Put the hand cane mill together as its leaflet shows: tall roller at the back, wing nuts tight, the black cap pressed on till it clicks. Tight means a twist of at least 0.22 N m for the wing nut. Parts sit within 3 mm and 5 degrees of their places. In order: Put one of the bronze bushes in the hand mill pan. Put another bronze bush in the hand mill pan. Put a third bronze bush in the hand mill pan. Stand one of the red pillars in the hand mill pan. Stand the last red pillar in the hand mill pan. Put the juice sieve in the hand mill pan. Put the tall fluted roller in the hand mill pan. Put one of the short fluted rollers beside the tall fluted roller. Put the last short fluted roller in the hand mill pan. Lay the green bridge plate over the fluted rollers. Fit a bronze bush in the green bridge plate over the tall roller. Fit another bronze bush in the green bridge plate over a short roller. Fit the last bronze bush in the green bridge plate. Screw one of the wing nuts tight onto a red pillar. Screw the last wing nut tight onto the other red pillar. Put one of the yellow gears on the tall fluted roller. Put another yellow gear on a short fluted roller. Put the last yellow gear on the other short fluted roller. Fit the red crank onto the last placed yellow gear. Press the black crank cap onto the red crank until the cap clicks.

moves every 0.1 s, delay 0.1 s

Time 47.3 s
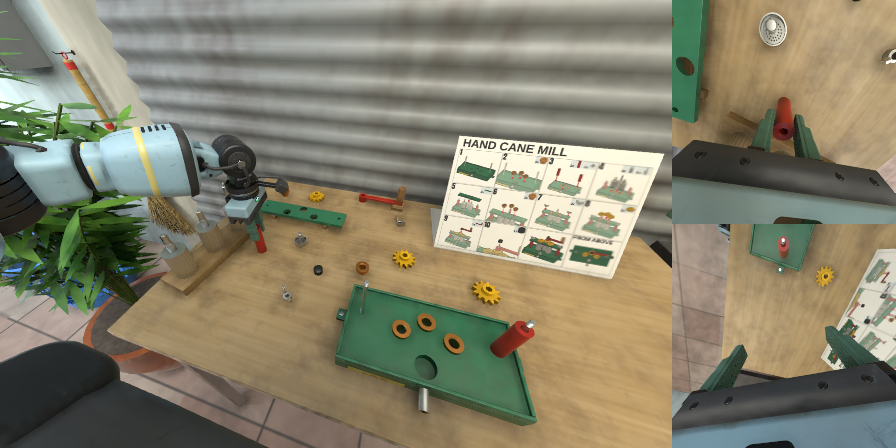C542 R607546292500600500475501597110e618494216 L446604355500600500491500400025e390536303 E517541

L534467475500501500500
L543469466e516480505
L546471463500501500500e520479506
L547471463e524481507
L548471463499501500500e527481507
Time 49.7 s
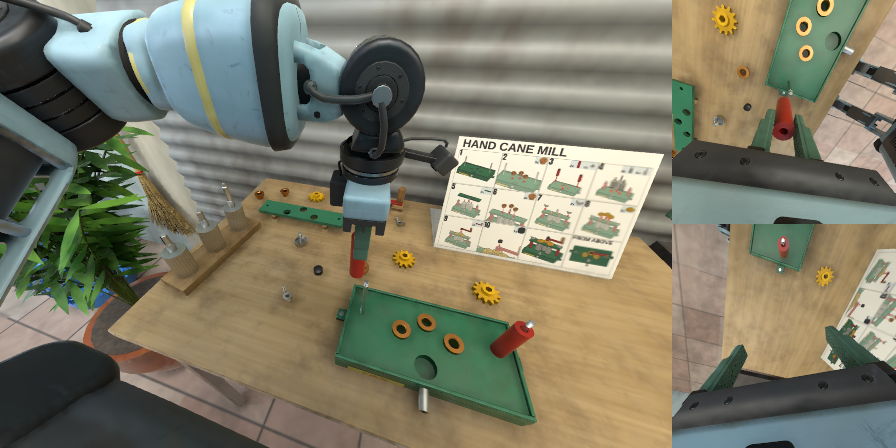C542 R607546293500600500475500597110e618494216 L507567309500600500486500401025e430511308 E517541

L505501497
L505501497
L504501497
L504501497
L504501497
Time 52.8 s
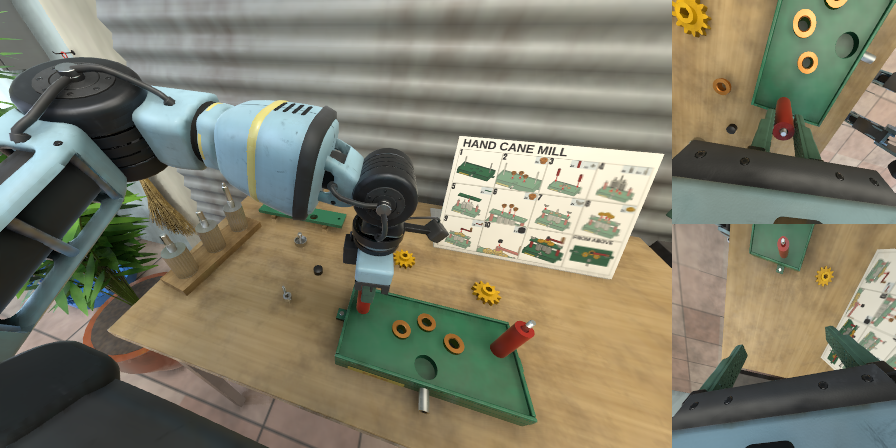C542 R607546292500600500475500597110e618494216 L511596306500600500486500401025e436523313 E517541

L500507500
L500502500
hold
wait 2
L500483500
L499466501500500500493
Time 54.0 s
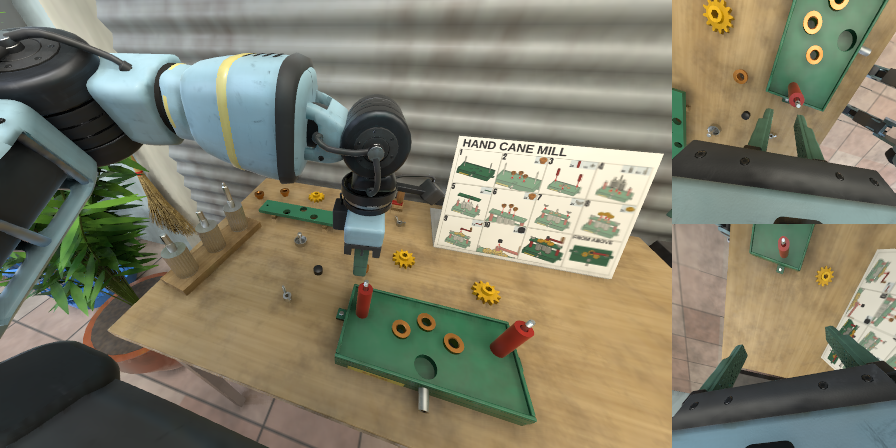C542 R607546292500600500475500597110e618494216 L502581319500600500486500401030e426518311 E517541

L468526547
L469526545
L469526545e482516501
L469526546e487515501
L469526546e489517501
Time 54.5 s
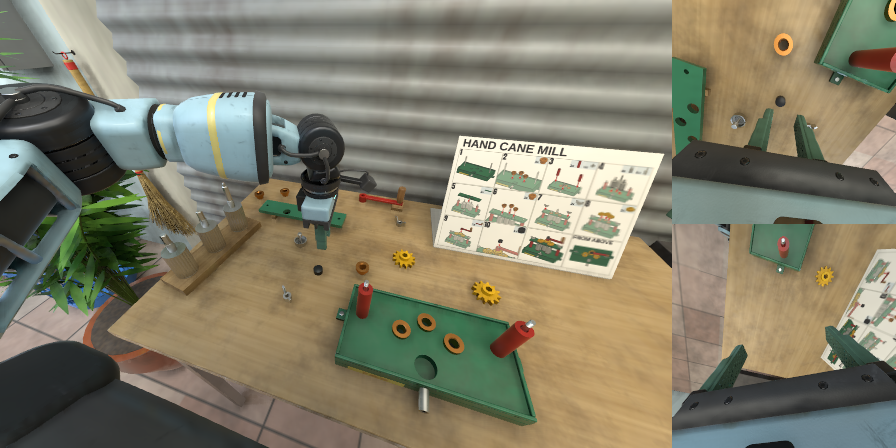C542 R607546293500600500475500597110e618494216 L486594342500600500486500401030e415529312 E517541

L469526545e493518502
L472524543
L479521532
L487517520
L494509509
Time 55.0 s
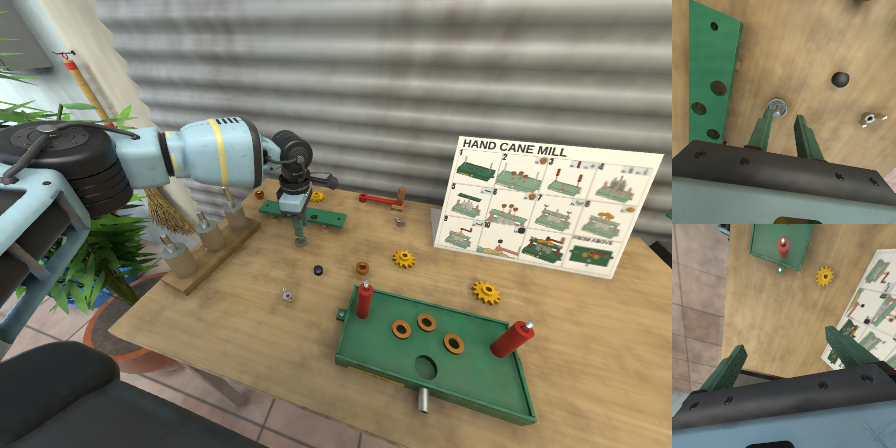C542 R607546292500600500475500597110e618494216 L471607363500600499486499401030e414538313 E517541

hold
hold
hold
hold
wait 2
L501507499
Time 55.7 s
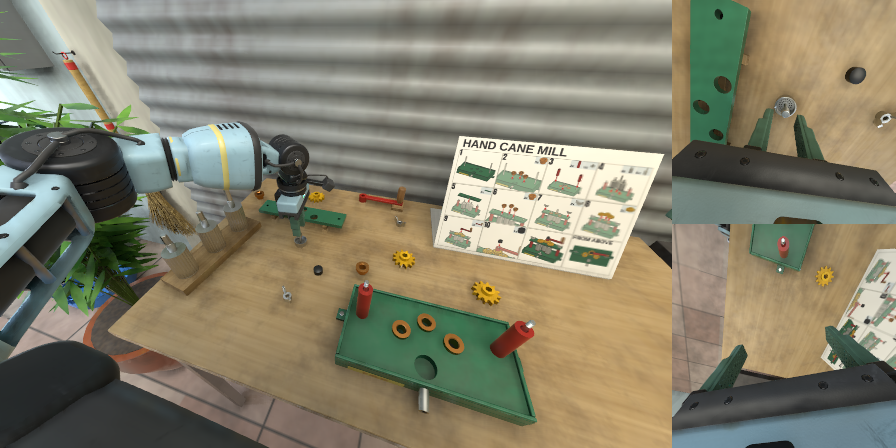C542 R607546292500600500475500597110e618494216 L470609364500600500486500401030e414538313 E517541

L502513498
L502515498
L501512500
L500507500
hold
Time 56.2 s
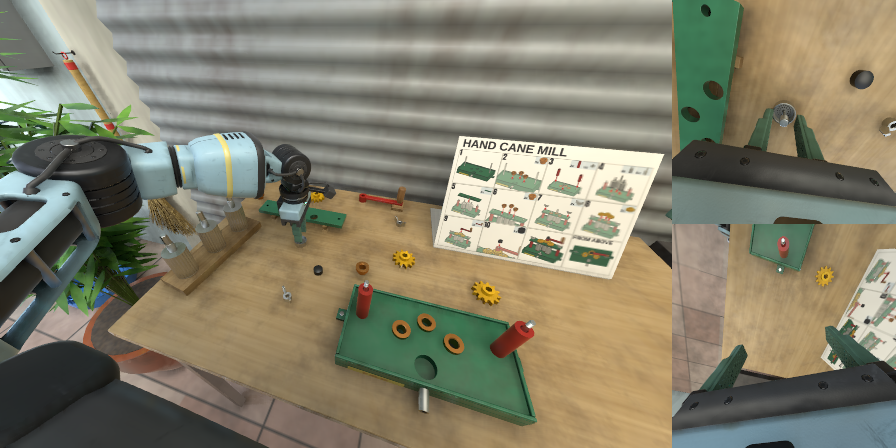C542 R607546292500600500475500597110e618494216 L471615363500600500486500401030e415541314 E517541

hold
L500500500500500499470
hold
hold
hold
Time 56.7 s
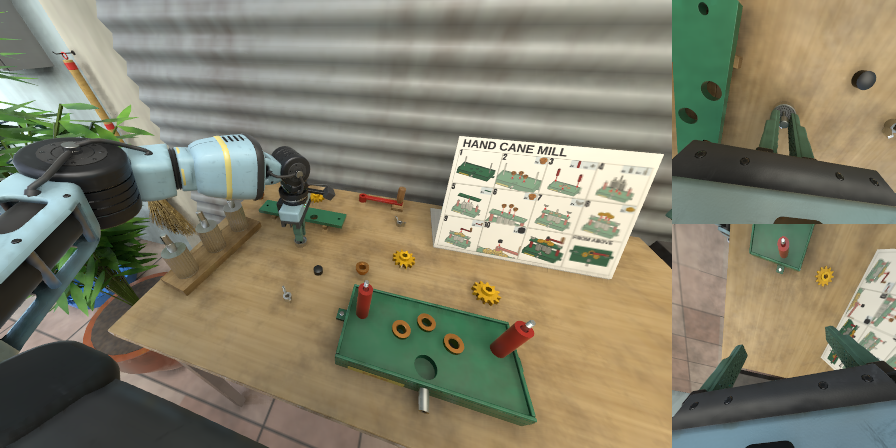C542 R607546292500600500475500597110e618494216 L471615363501600500486500401012e414541314 E517541

hold
hold
L506485494
L514471486
L528471473500499501500
L540479461e515483501
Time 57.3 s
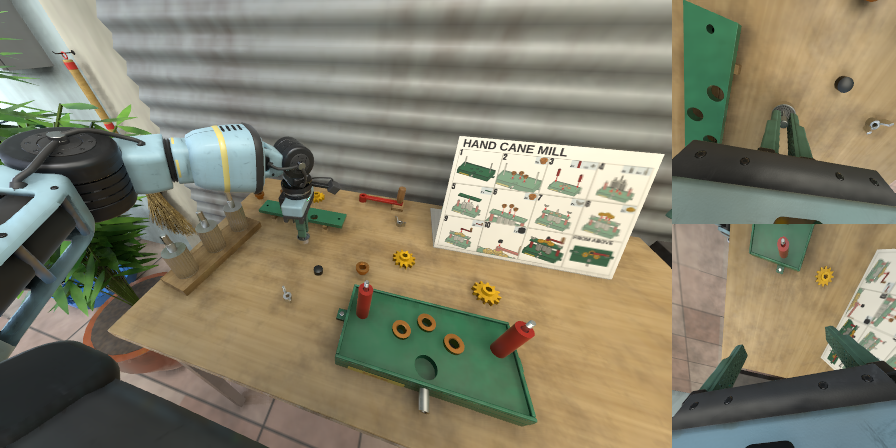C542 R607546293500600500475500597110e618494216 L480605355500600500487500401011e415536314 E517541

L546483456e521483501
L546484456e524486501
L545485455e527486500
L545484455
L545483455500499499500
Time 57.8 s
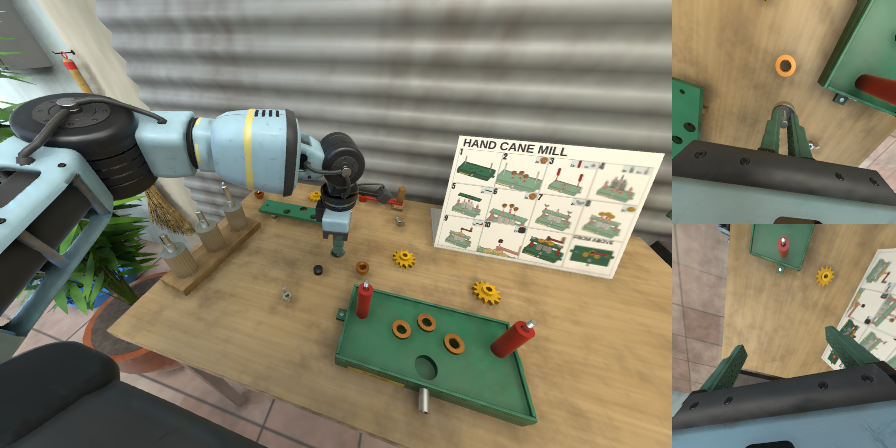C542 R607545292500600499475501597110e618494216 L503596333500600500487500401011e429527314 E517541

L545484455
L542490453
L541497450
L537507448500499500500e540496492
L532513446e538499491
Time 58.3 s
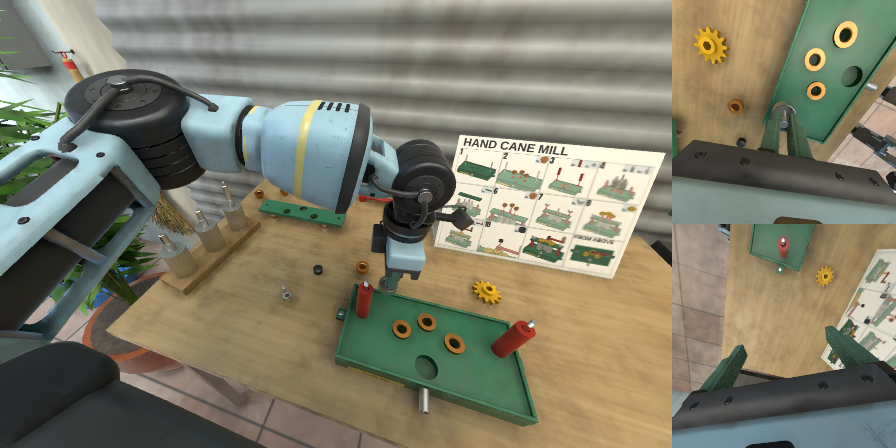C542 R607546292500600500475500597110e618494216 L526593307500600500489500401011e450523311 E517541

L527516443e538501489
L522516446
L514517461
L507518479
L502512493
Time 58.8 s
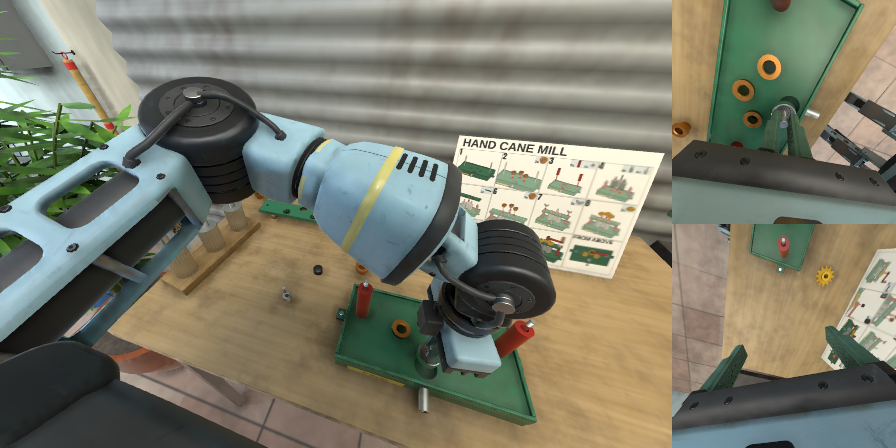C542 R607546292500600500475500597110e618494216 L537603283500600500489500401011e466526307 E517541

hold
hold
L500500500
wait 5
L500501500
L500503500
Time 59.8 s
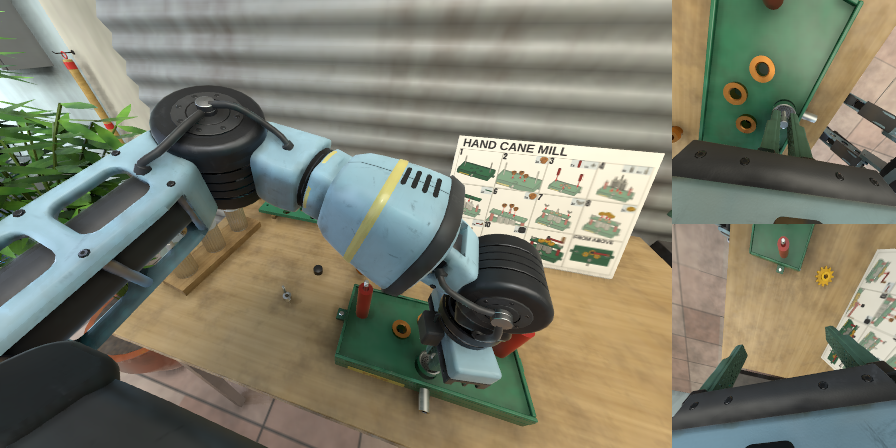C542 R607546292500600500475500597110e618494216 L537603283500600500489500401011e467526307 E517541

L500504500
L500504500
L500504500
L500503500
L500503500
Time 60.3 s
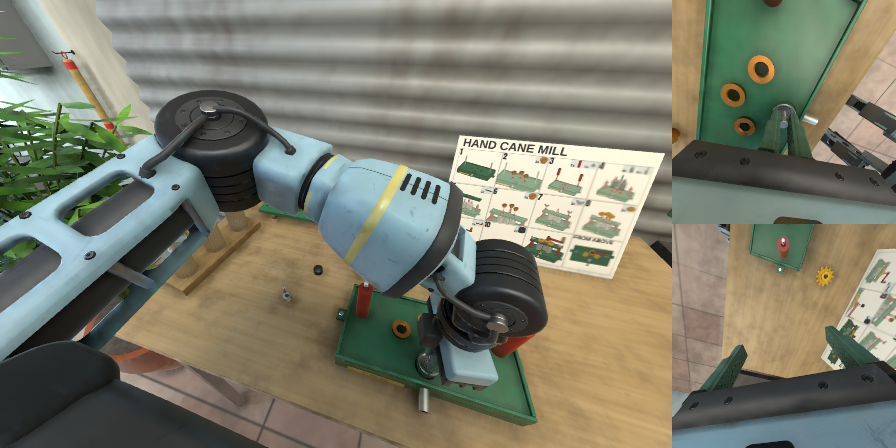C542 R607546292500600500475500597110e618494216 L537606283500600500489500401011e467528307 E517541

L500505500
L500506500
L500505500
L500505500
L500505500
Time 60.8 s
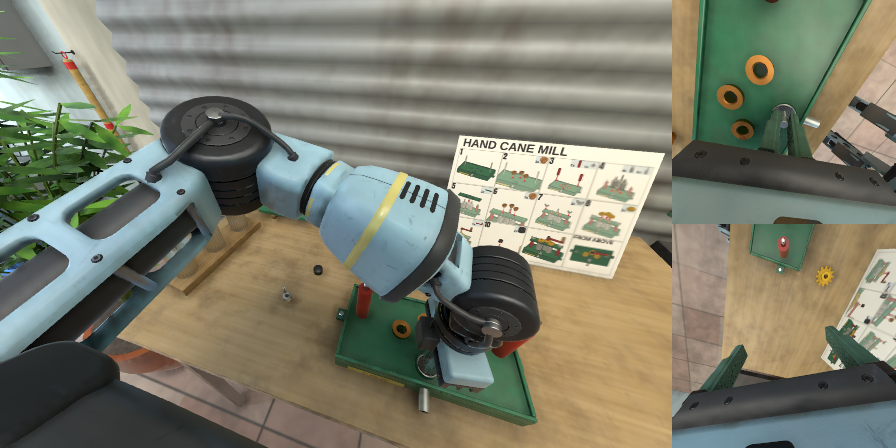C542 R607546292500600500475500597110e618494216 L537608283500600500489500401011e468529307 E517541

L500503500500499500514
hold
L500500500
hold
hold
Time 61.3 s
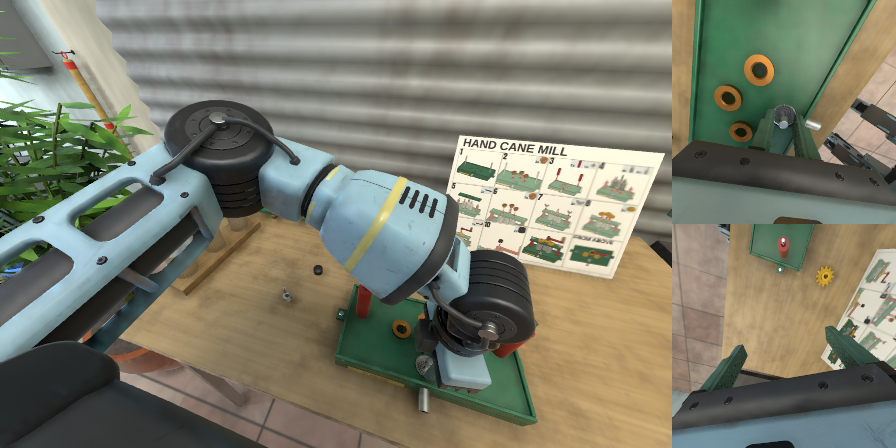C542 R607546292500600500475500597110e618494216 L537609283500600500490500401025e468530307 E517541

hold
L496482503500501500505
L491463507
L479455517500501500500
L468456526499503501500e458475507
L462458531499504501500
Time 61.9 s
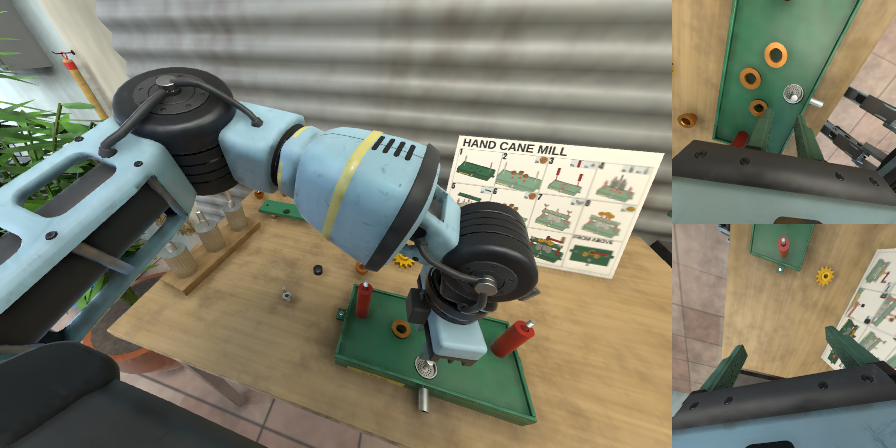C542 R607546292500600500475500597110e618494216 L526589292500600500486500401030e455520309 E517541

L459462533500503500500
L455473537500503500500
L452484540500504501500
L450492542500504501500e447505501
L449496542500503501500e450504497
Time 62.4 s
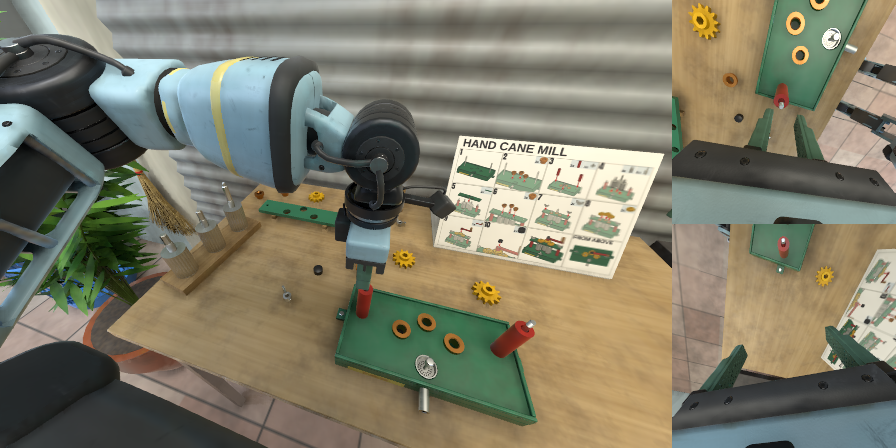C542 R607546292500600500475500597110e618494216 L503579310500600500480500402030e426518311 E517541

L449497542500503500500
L450496541500503500500
L449496542500503501500
L450496542500503501500e466507490
L450496542500504501500e470505489
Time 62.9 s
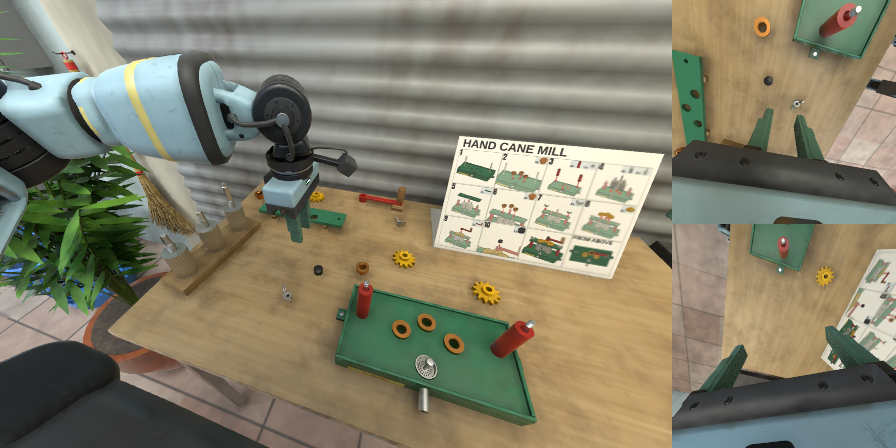C542 R607546293500600500475500597110e618494216 L471576335500600499474500403030e402523306 E517541

L450495541501504500500
L449496542501503500500
L450496542500503501500
L450496542500503501500
L450496542500503500500e494502497
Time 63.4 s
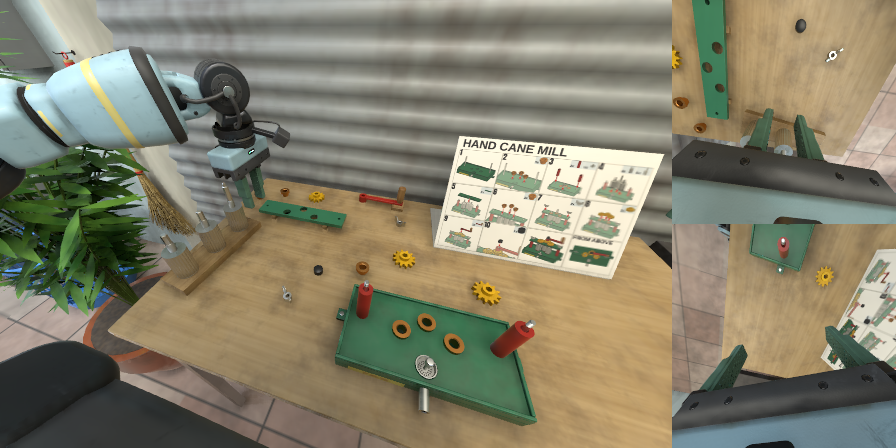C542 R607546292500600500475500597110e618494216 L443574358500600499468499405030e391527302 E517541

L451497542501504500500e500501501
L453498540501504501500e504501502
L464502531
L476504521
L489504511501501500500
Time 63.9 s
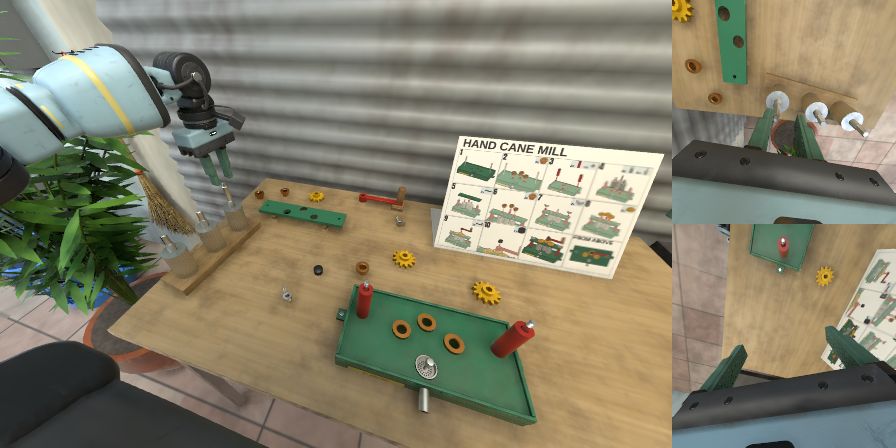C542 R607546292500600500475500597110e618494216 L423575373500600499464499407030e392528303 E517541

L498501503
hold
hold
hold
hold
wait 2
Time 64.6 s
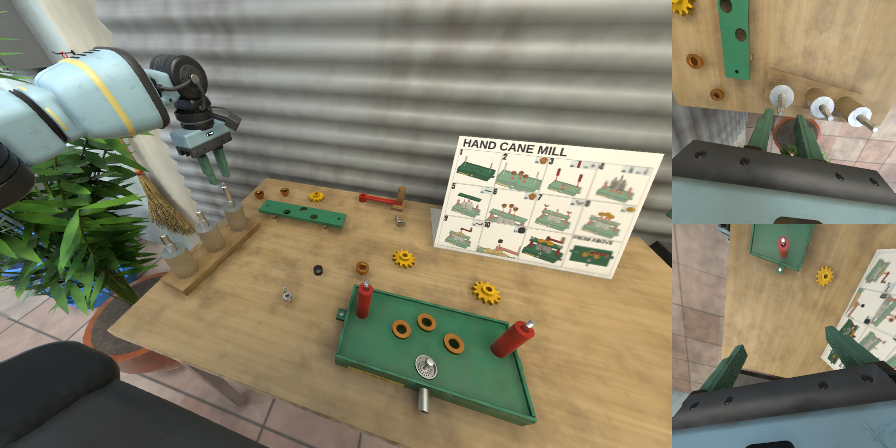C542 R607546292500600500475500597110e618494216 L422575374500600500463500407030e392528303 E517541

hold
L501500501
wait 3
L502508502
L504516503
L503523503
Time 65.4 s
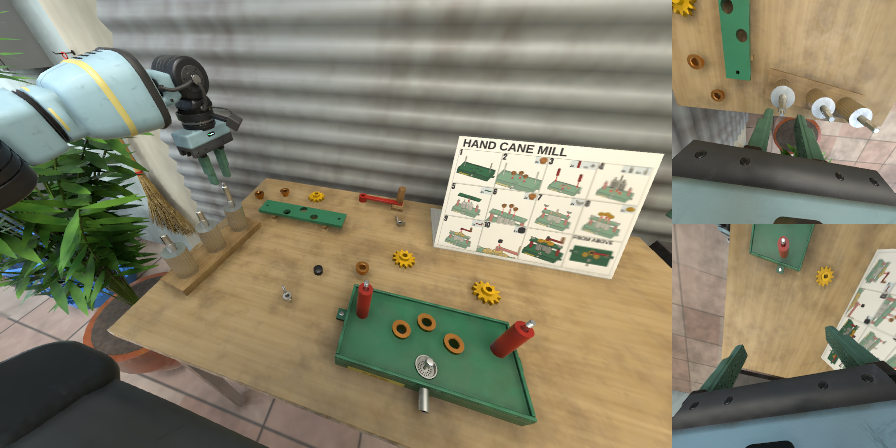C542 R607546292500600500475500597110e618494216 L424578375500600500463500407030e393530304 E517541

L501525501
L499523500
L499516500
L500509500
hold
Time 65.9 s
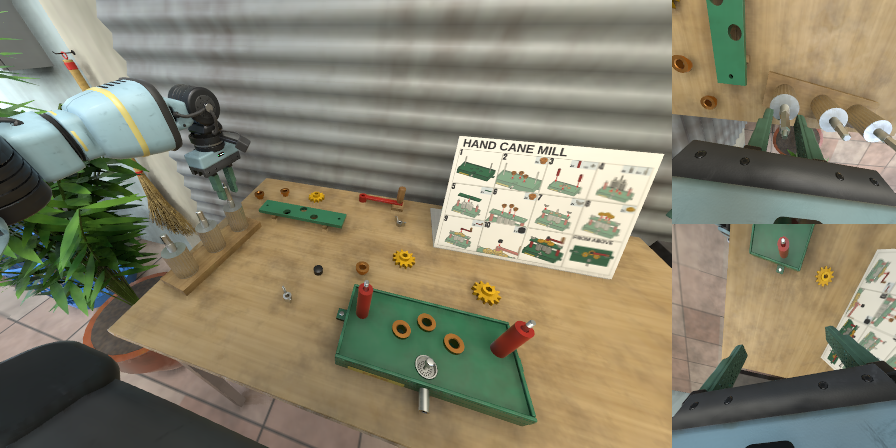C542 R607546292500600500475500597110e618494216 L424588375500600500463500407030e392534304 E517541

hold
L500500500500500500470
hold
hold
hold
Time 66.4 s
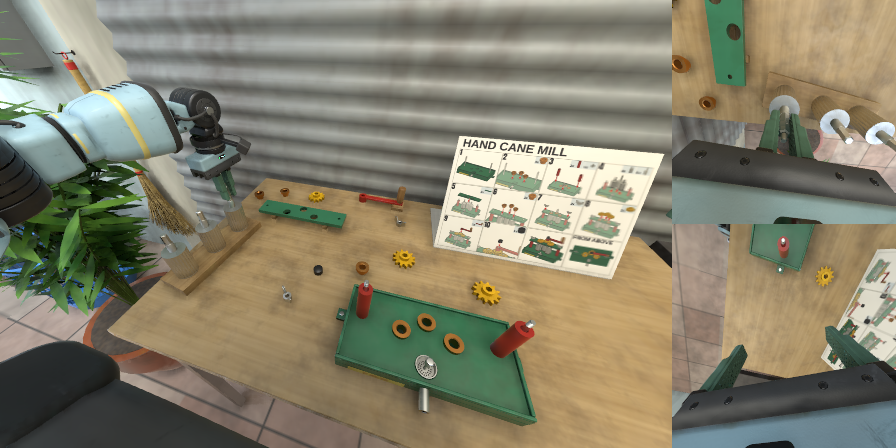C542 R607546292500600500475500597110e618494216 L424588375500600500463500407012e392534304 E517541

hold
hold
L501481500
L504463498
L519454489501501500500
L534458478500503500500
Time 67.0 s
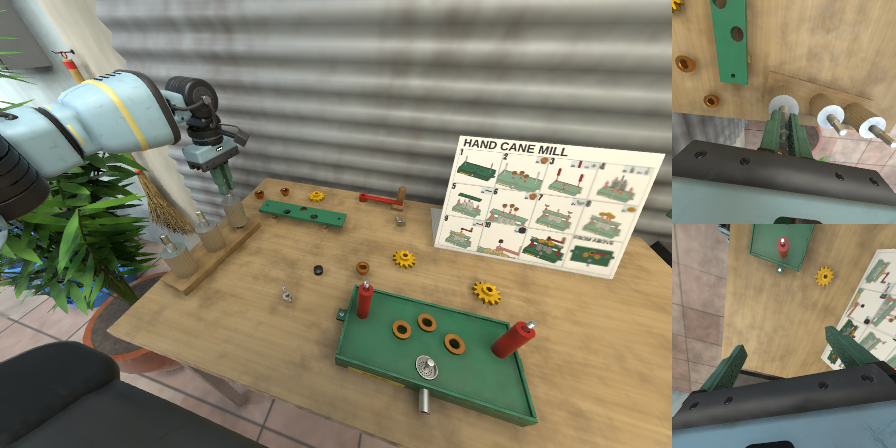C542 R607546292500600499475501597110e618494216 L425579374500600500463500407012e394529303 E517541

L546470470500504500500e505482498
L552483466500505500500e506486499
L555488465500506500500e510491502
L554488465500505500500e515490504
L555488464500505500500e520488505
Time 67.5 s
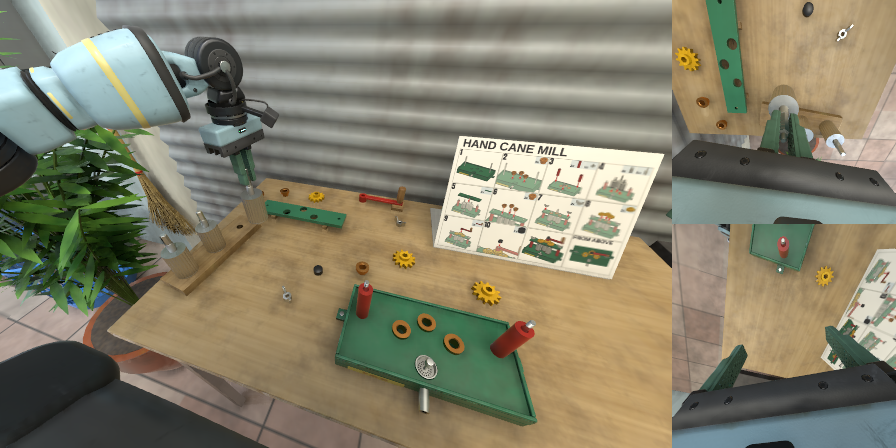C542 R607546292500600499475501597110e618494216 L455567356500600500454499411012e398522304 E517541

L555488464500506500500e524488506
L554488465500506500500e527488506
L554488465500505500500e532487506
L554488465500505500500e536487505
L555488465500506500500e538487503
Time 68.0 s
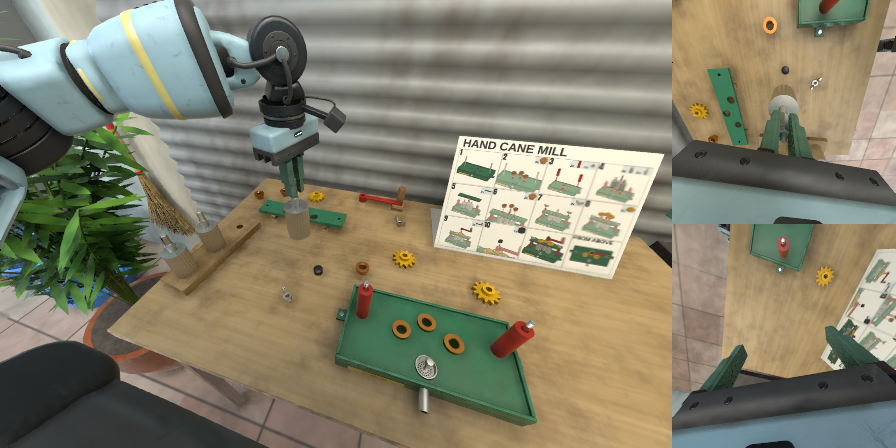C542 R607546292500600500475501597110e618494216 L482562339499600499446499416012e415516308 E517541

L554488465501506499500e541486501
L554489465501505500500e544488499
L554491465500505500500e547490497
L554495465500505500500e548493495
L552507467500505500500e547498494
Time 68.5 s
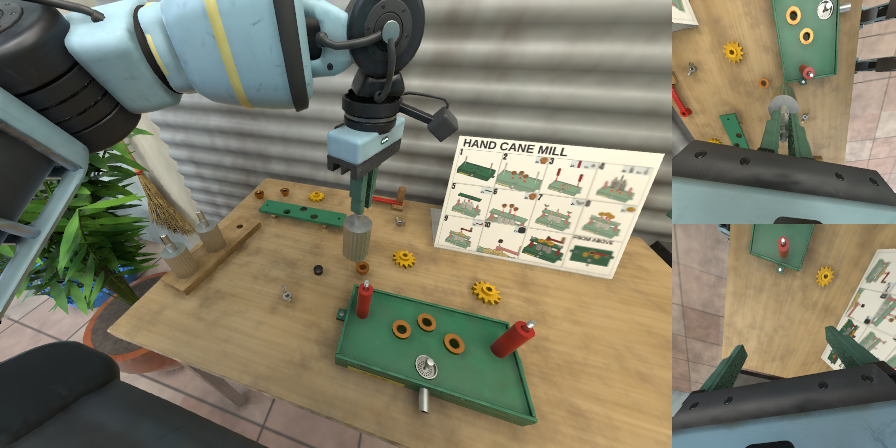C542 R607546292500600500475501597110e618494216 L513557320500600500438500422012e440510308 E517541

L549519468500506500500e546505494
L546529471500506500500e544511494
L542533473500505500500e542516494
L530529480500503500500e530514495
L518523488500502500500e519509496
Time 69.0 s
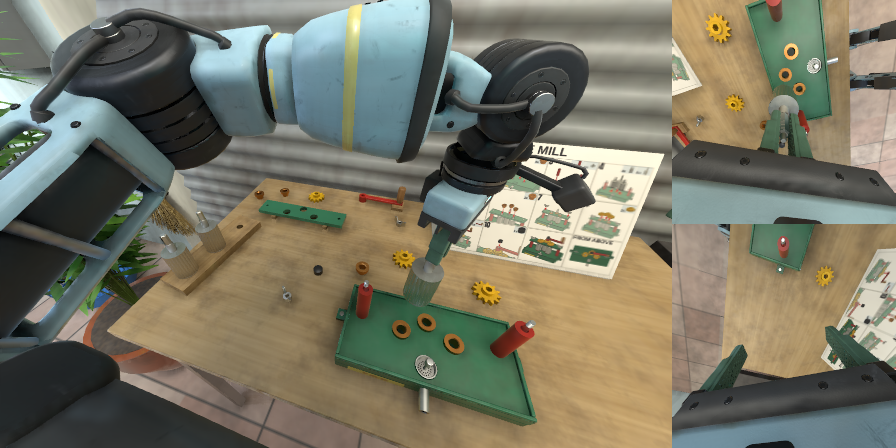C542 R607546292500600500475501597110e617494216 L540573303500600500430500429012e462516305 E517541

L507511496
L502502499
hold
hold
L499498500
hold
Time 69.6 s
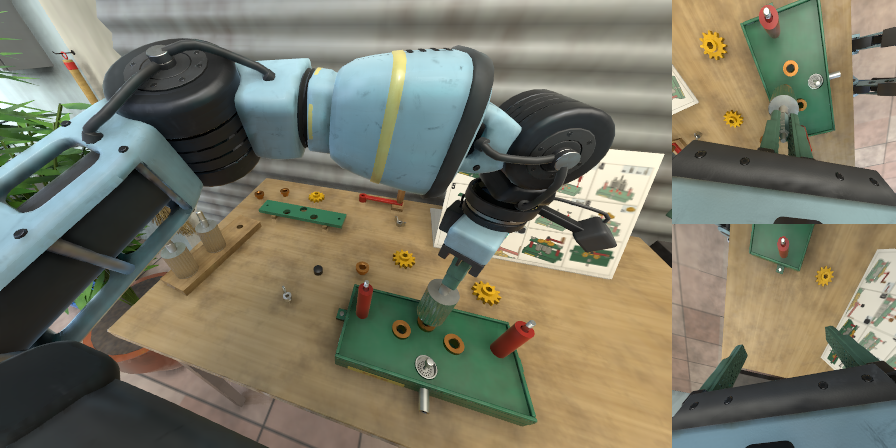C542 R607546292500600500475500597110e618494216 L542576302500600500429500429012e465518305 E517541

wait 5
L499498500
hold
hold
hold
L500498498
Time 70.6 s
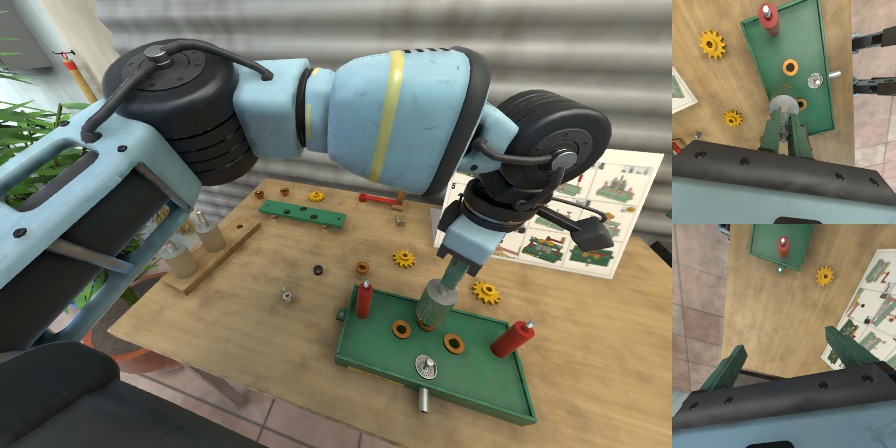C542 R607546292500600500475500597110e618494216 L542576302500600500429500429012e465518305 E517541

L500500497
L500502498
L500502499
L500501500
L500501500
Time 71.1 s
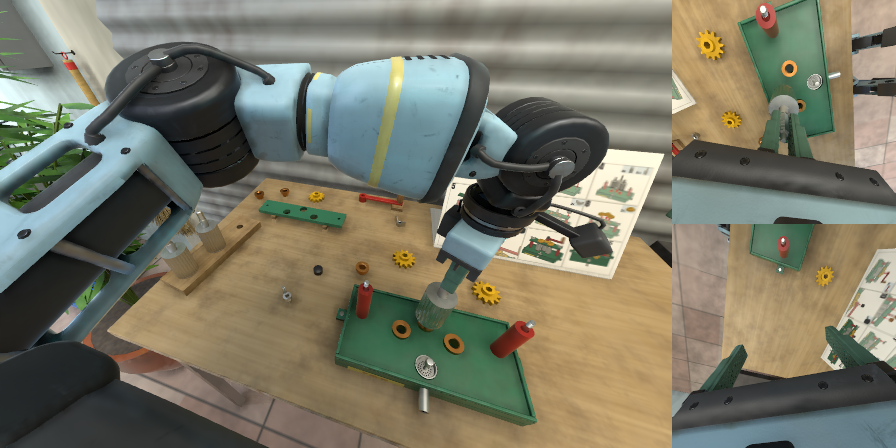C542 R607546292500600500475500597110e618494216 L542578301500600500429500429012e465518305 E517541

L500502500
L500503499
L500503499
L500503500
L500503500
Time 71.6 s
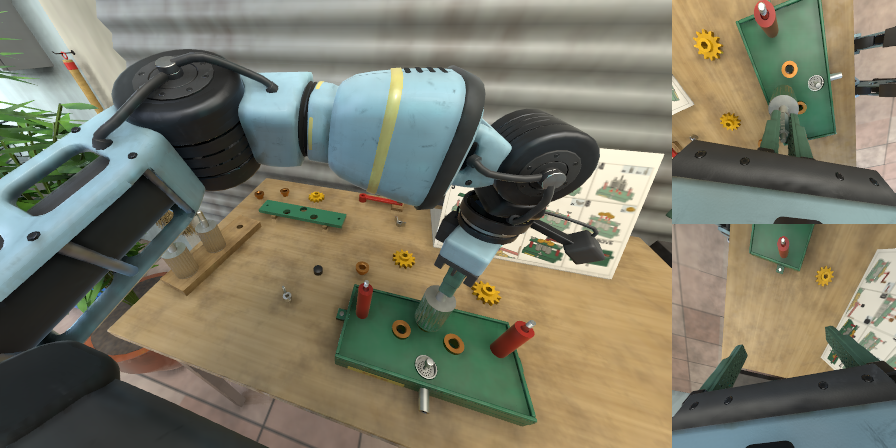C542 R607546292500600500475500597110e618494216 L542581301500600500429500429012e465520305 E517541

L499503500
L499503500
L500502500
L500502500500500500512
hold
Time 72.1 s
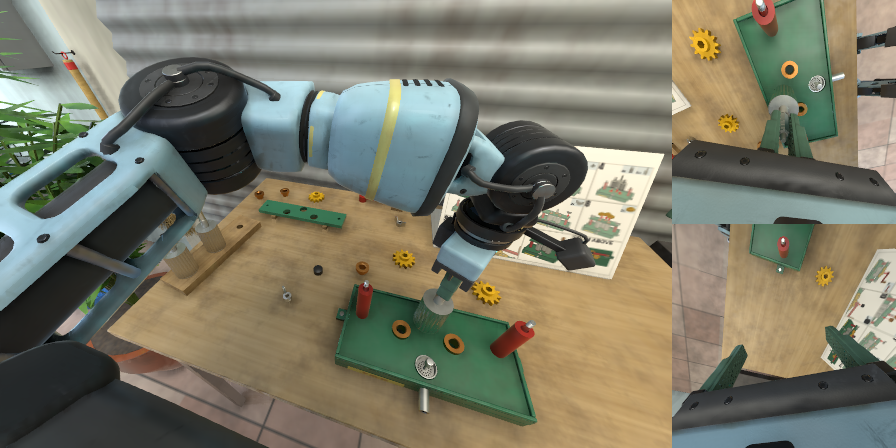C542 R607546292500600500475500597110e618494216 L542583301500600500429500429024e465521306 E517541

hold
hold
L500501500
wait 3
L500483500
L500464500
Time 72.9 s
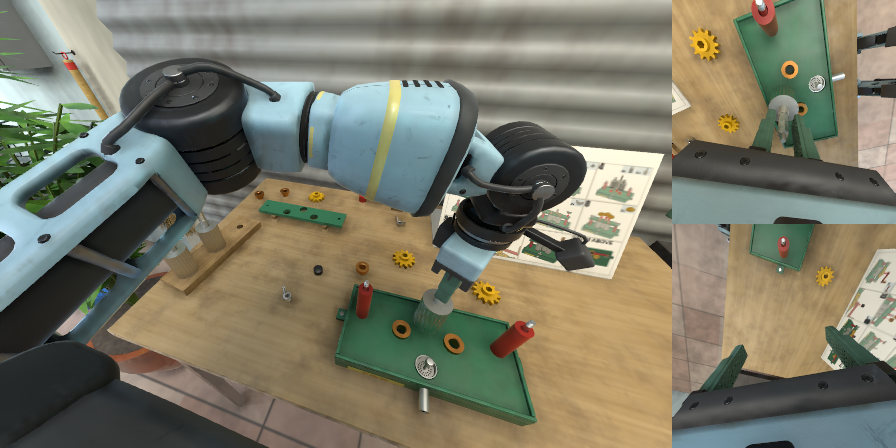C542 R607546292500600500475500597110e618494216 L542582301500600499429499429024e465520306 E517541

L498450500
L492447501500500500506
L472464507501498500500
L452488513500496500500e452489511
L441503516500495500500
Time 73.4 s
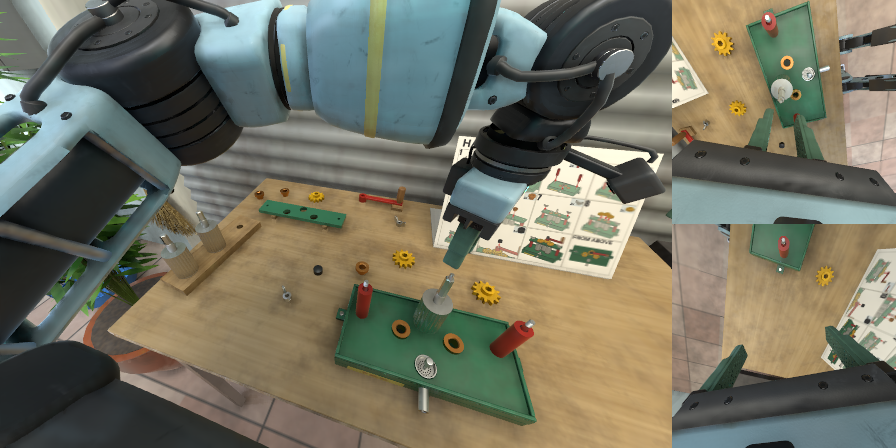C542 R607546293500600500475500597110e618494216 L533560303500600500431500428030e453510306 E517541

L440508516500495500500
L440511515499495501500
L441511515499495501500e442508504
L441511516500495501500e442509499
L440510516500495500500e442510494
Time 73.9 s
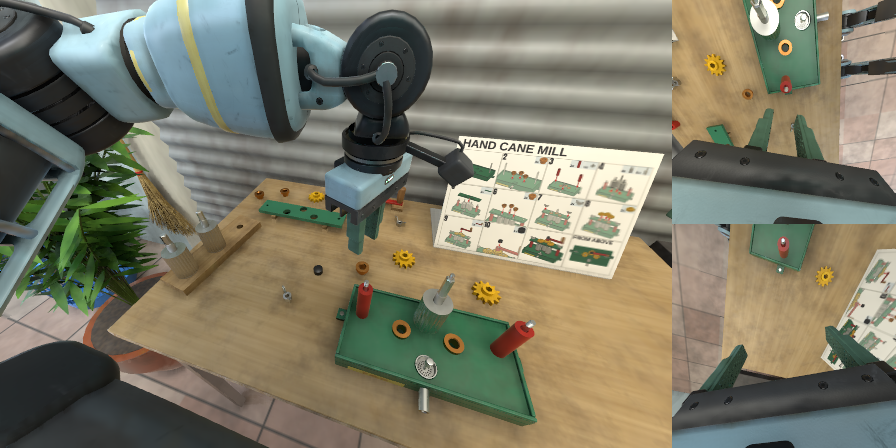C542 R607546293500600500475500597110e618494216 L497565312500600500439501421030e420513308 E517541

L441511515500495500500e443512490
L441510515500494501500
L441510515499494501500
L442509515500495500500
L441510516500495501500e452517476
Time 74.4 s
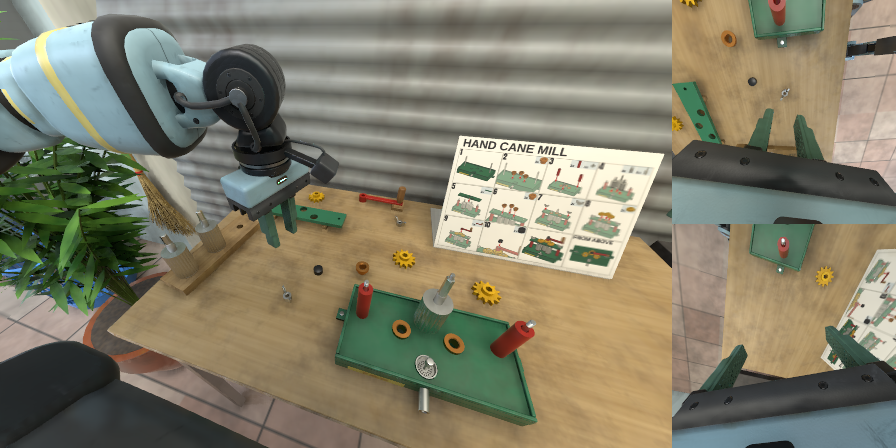C542 R607546292500600500475500597110e618494216 L468570319501600500446500416030e390522300 E517541

L441510516500495501500e456516473
L442509515500495501500e460518472
L442509515500495501500e465519472
L442510515500495500500e470519472
L442510516500495500500e473519472
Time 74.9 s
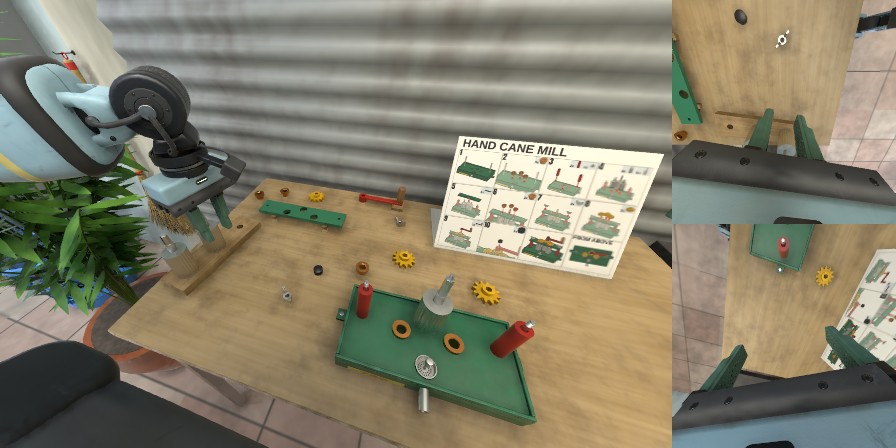C542 R607546292500600500475500597110e618494216 L432576328501600500455500410030e369533284 E517541

L442509515500495501500e478516474
L445509515500495501500
L458510511500496501500
L473510507
L488506504500499500500
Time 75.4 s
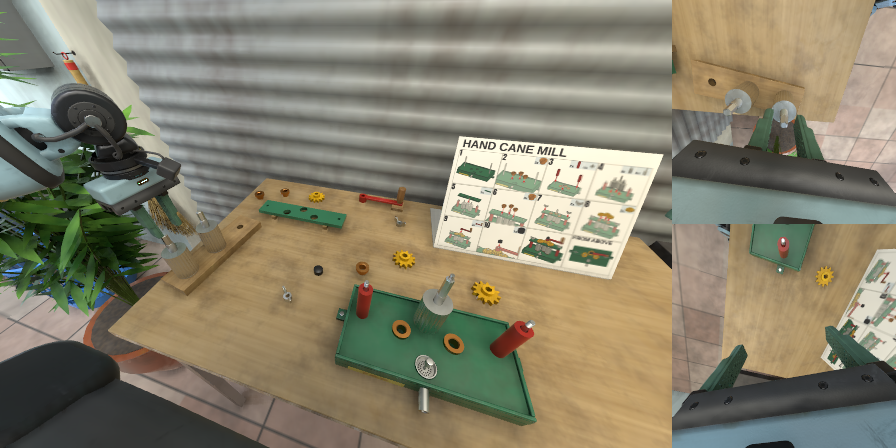C542 R607546293500600500475500597110e618494216 L408581333500600500462500407030e361540273 E517541

hold
hold
L500499500
hold
L500500500
hold
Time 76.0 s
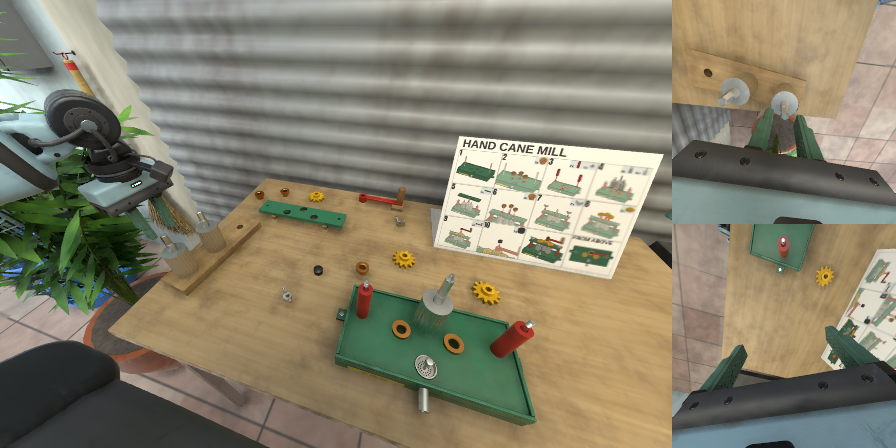C542 R607546293500600500475500597110e618494216 L406582334500600500463500407030e361540273 E517541

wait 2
L499509499
L499517499
L499519499
L500516499501500500500
L500509500
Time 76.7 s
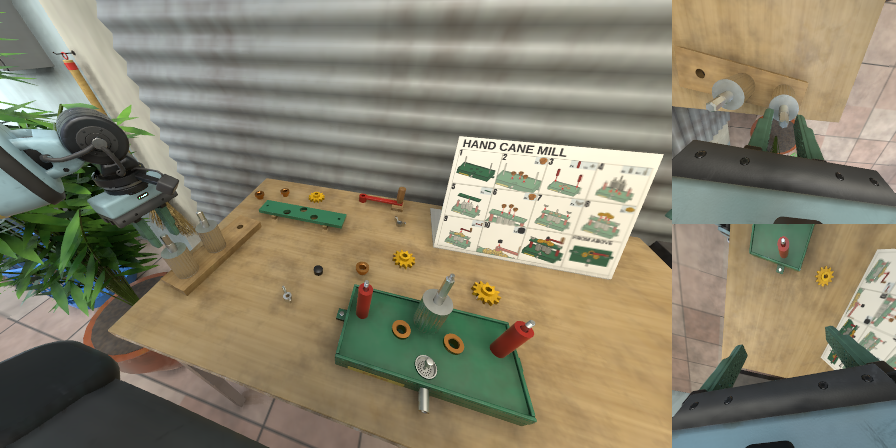C542 R607546293500600500475500597110e618494216 L405590333500600500463500407030e360542271 E517541

hold
L500500500
L500500500500500500470
hold
hold
hold
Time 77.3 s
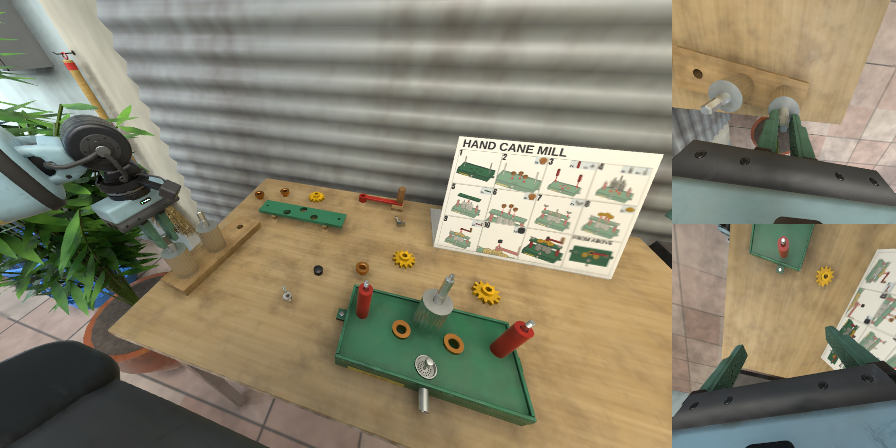C542 R607546293500600500475500597110e618494216 L405590333500600500463500407012e360542271 E517541

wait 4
L501500501
hold
hold
L501483500
L503465499
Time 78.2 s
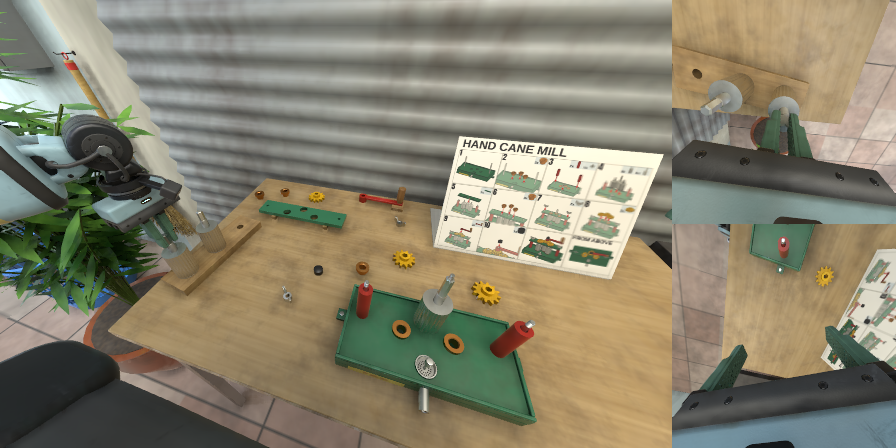C542 R607546293500600500475501597110e618494216 L405588333500600500463500407012e360542271 E517541

L517456495
L533456489e511481514
L547466486500502500500
L554477484
L557484482500502500500
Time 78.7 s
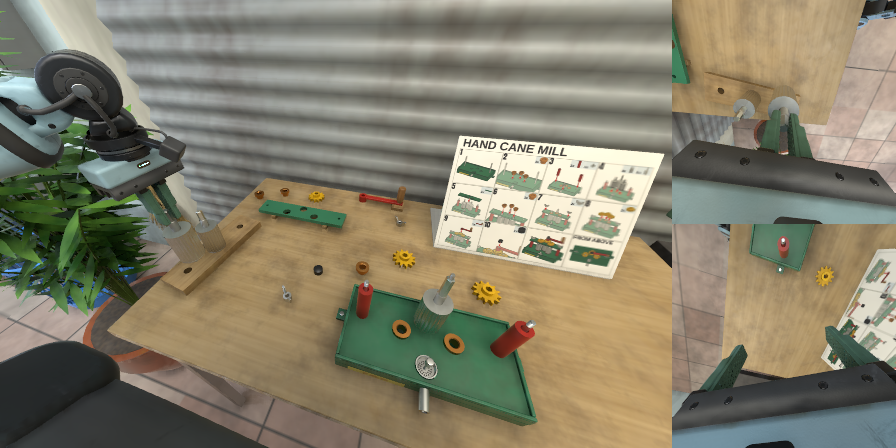C542 R607546292500600500475500597110e618494216 L424569328500600500461500408012e367532280 E517541

L558484481500502500500
L557483482500502500500e531477526
L558483482501502500500e535472524
L558483482501502500500e540474524
L558484482500502500500e543475522
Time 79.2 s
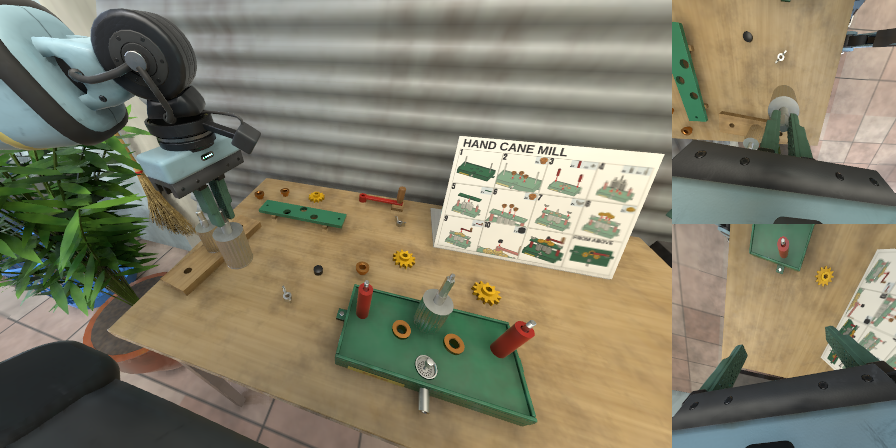C542 R607546292500600500475501597110e618494216 L460560318500600500457500410012e384520295 E517541

L558484482500502500500e546475519
L558483483501502500500e549476516
L558483482500502500500e554477513
L558484482500502500500e554480509
L558484482e555482505
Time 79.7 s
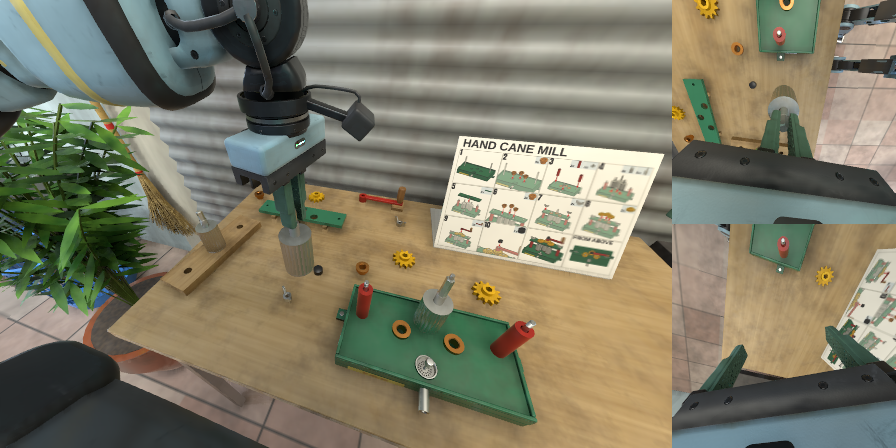C542 R607546292500600499475501597110e618494216 L489553309499600500454499411012e412508303 E517541

L557485482501502499500e555484501
L557492482e556488499
L556502482500502500500e555494497
L552518484500502500500e551503498
L546533487500502500500e545511500
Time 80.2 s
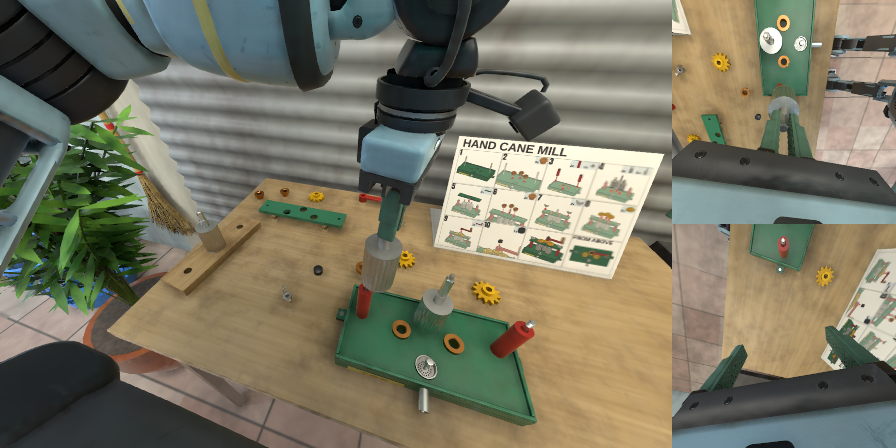C542 R607546292500600500475501597110e618494216 L522555299500600500451500413012e443503304 E517541

L530545492e530517504
L515551496e517522508
L505544499e508520508
L500530500e503513505
L499514500e500507503
